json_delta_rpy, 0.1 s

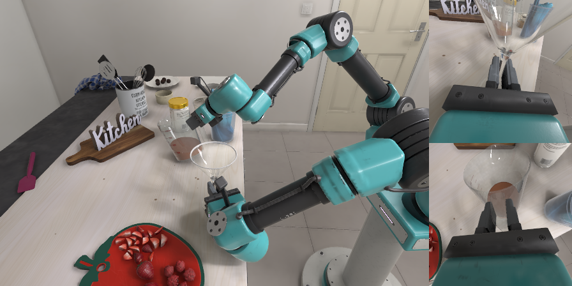R 800 -44 160, 63 -37 -68, -51 -86 0, 22. L 743 174 64, 35 -94 -3, -94 -35 0, 9. Camera 749 722 572, -2 -84 -54, -100 3 -2

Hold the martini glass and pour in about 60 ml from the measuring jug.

{"right": {"position": {"x": 4.0, "y": -2.5, "z": 17.3}, "rotation": {"roll": 1.4, "pitch": 2.1, "yaw": 0.3}, "grip": 0.18}, "left": {"position": {"x": 0.0, "y": 0.1, "z": 0.0}, "grip": 0.07}}
